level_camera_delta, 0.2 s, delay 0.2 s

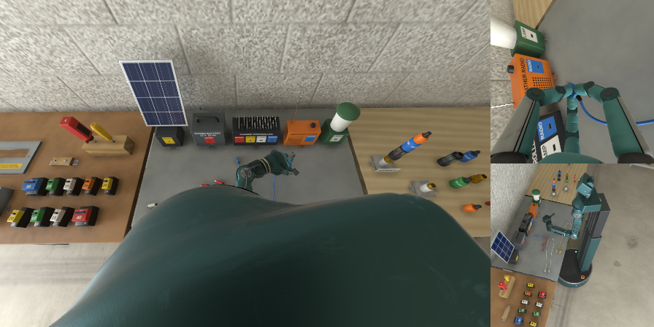R 188 705 349, 64 68 36, -59 73 -34, 5, tips 0 -9 150, 11 6 150, -9 5 151. Base. Head -25 64. Camera 788, 0 90 44, 100 0 0

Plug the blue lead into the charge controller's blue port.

R499501502500500500509t500504498i469493478m532492476 B500500499
